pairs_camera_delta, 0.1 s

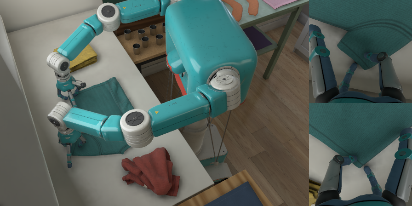R -387 -33 1296, -1 61 80, -89 35 -28, 27, tips 0 -20 123, 96 0 108, 0 20 123, -96 0 108. L -325 171 1137, -1 61 79, 100 -1 2, 28, tips 0 20 123, 97 0 108, 0 -21 123, -96 0 109. Base. Camera 1799, 1 -61 -79

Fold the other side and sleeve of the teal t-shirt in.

R: position x=+2 y=+1 z=+3 rotation rx=-0.1 ry=-0.1 rz=+0.1 grip=-8 thumb thumb_x=+0 thumb_y=+4 thumb_z=+1 index index_x=-1 index_y=+0 index_z=+1 middle middle_x=+0 middle_y=-5 middle_z=+0 ring ring_x=+0 ring_y=+0 ring_z=+0 | L: position x=+2 y=+2 z=+2 grip=-9 thumb thumb_x=+0 thumb_y=-5 thumb_z=+0 index index_x=+0 index_y=+0 index_z=+0 middle middle_x=+0 middle_y=+5 middle_z=+0 ring ring_x=+0 ring_y=+0 ring_z=+0 | base forward=+0 left=+0 turn_left=+0.0
